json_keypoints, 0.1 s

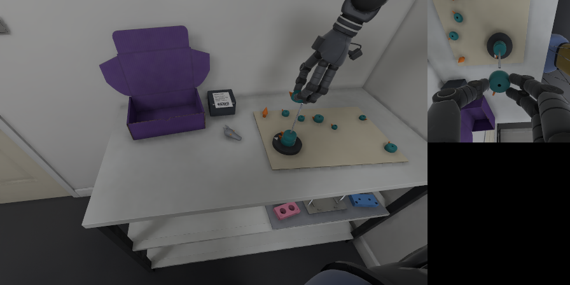R 605 -402 254, 7 27 -96, -97 26 0, 33, tips 0 -29 177, 15 28 178, -15 25 178. Base. Camera 132 -24 595, 67 -14 -73, -21 -98 0
{"arm": {"points": [597.2, -434.9, 369.5, 631.0, -409.4, 254.1, 579.8, -395.5, 254.4], "thumb": [0.0, -28.8, 176.5], "index": [15.2, 28.4, 177.9], "middle": [-15.2, 25.3, 177.6]}, "base": [0.0, 0.0, 0.000]}

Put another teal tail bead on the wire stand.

{"arm": {"points": [596.9, -438.5, 368.2, 623.5, -410.7, 253.0, 586.7, -400.7, 253.2], "thumb": [0.0, -21.5, 174.7], "index": [15.2, 22.3, 176.5], "middle": [-15.2, 20.5, 176.4]}, "base": [0.0, 0.1, 0.000]}
